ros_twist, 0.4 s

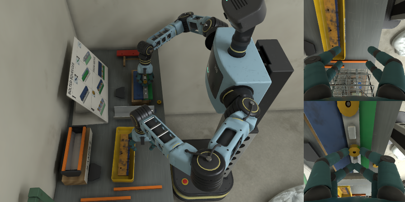R 405 -231 67, 2 25 -97, -100 7 -1, 18, tips 18 -17 130, 19 17 130, -19 5 126, -19 -5 126. L 423 216 175, 0 0 -100, -100 -1 0, 54, tips 19 35 131, 19 -35 131, -19 -35 130, -19 34 131. Base. Camera 412 704 1125, -3 -61 -80, -100 4 1

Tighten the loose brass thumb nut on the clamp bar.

right_twist: {linear: {x: 0.010, y: -0.002, z: 0.002}, angular: {x: 0.00, y: 0.01, z: -0.54}}
right_gripper: {position: 0.003}
right_thumb: {thumb_x: 0.000, thumb_y: 0.000, thumb_z: 0.000}
right_index: {index_x: 0.000, index_y: 0.000, index_z: 0.000}
right_middle: {middle_x: 0.000, middle_y: 0.000, middle_z: 0.000}
right_ring: {ring_x: 0.000, ring_y: 0.000, ring_z: 0.000}
left_twist: {linear: {x: 0.000, y: 0.000, z: 0.000}, angular: {x: 0.00, y: 0.00, z: 0.00}}
left_gripper: {position: 0.054}
left_thumb: {thumb_x: 0.000, thumb_y: 0.000, thumb_z: 0.000}
left_index: {index_x: 0.000, index_y: 0.000, index_z: 0.000}
left_middle: {middle_x: 0.000, middle_y: 0.000, middle_z: 0.000}
left_ring: {ring_x: 0.000, ring_y: 0.000, ring_z: 0.000}
cmd_vel: {linear: {x: 0.000, y: 0.000}, angular: {z: 0.000}}
